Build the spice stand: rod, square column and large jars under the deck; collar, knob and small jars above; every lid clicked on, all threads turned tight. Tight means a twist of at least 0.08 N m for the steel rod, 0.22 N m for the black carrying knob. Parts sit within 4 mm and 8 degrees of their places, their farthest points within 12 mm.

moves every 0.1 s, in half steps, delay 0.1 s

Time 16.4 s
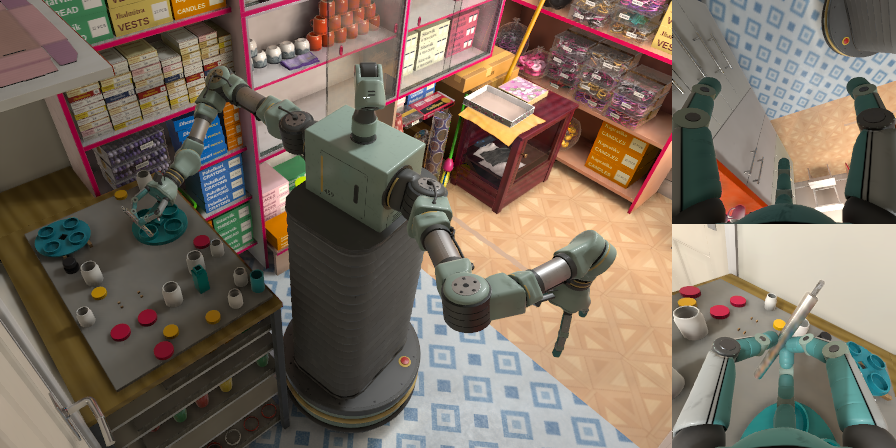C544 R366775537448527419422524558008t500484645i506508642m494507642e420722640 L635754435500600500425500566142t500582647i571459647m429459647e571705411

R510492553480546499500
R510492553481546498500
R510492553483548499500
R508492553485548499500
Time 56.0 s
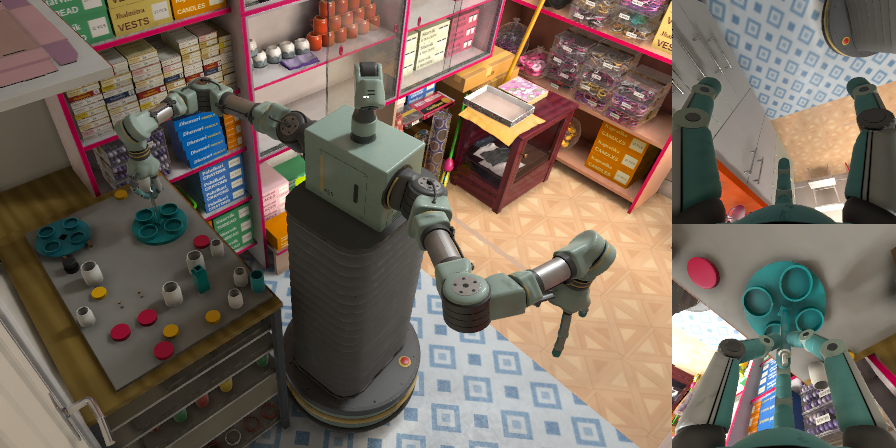C544 R367777566500600500421500562008t500489645i511506646m489506646e407723624 L635754434500600500425500566142t500582647i571459647m429459647e571705411

R502496501500562500500
Rt500506497i487496493m511495494
hold
hold
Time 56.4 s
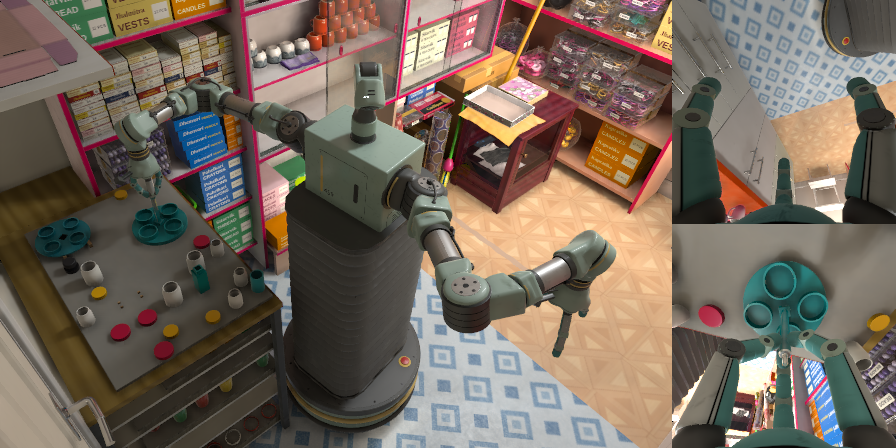C544 R367777566500600500455500589008t500489645i511506646m489506646e407723624 L635754434500600500425500566142t500582647i571459647m429459647e571705411

Rm511494494
hold
Rt500503499i493498497m506497497
R502494501t500501500i500499500m501500500
R502494501499478502500t500499500i501501500m499501500
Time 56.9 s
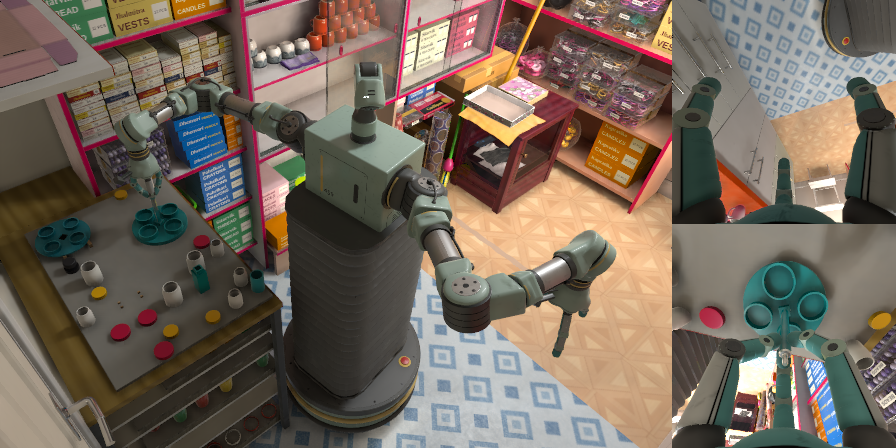C544 R367777566500600500456500590010t500488646i512506646m488506646e407723624 L635754434500600500425500566142t500582647i571459647m429459647e571705411

R502496501499436502500t500497500i502501500m498501500
R504498502499396502500t500496499i503502499m497502499
R504500502500372500500
R503500504500364500500i502501500
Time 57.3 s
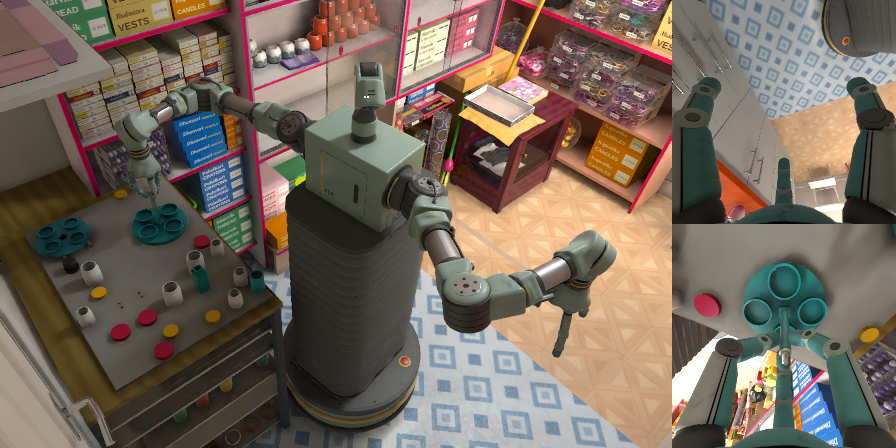C544 R367776566500600500435500576015t500485645i514508646m486508646e407723624 L635754434500600500425500566142t500582647i571459647m429459647e571705411

R501498503500362500500t500498501m499501501
R501498503500362500500t500498501i501501500m499501501
R501498503500362500500t500498501i501501500
R503498504500362500500t500498501
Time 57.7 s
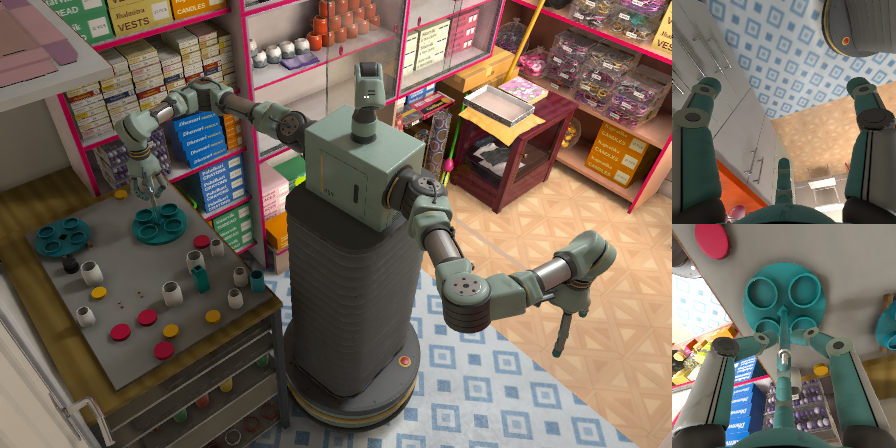C544 R367776566500600500401500511020t500483646i516509646m484509646e407723624 L635754434500600500425500566142t500582647i571459647m429459647e571705411

R501498503500360500500
R501498503500360500500
R501498503500360500500
R502498501500362500500
